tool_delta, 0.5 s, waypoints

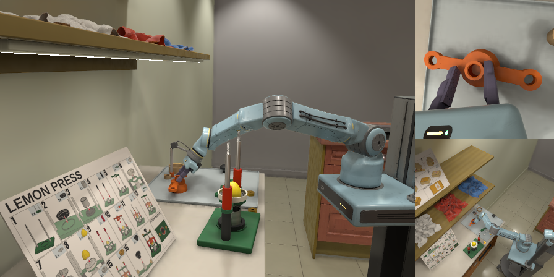R -113 435 1258, -63 76 -13, -19 1 98, 41. Base. Camera 495, 0 22 98, 100 -1 0

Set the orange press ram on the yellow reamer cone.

R500500500500500499480 B500500500
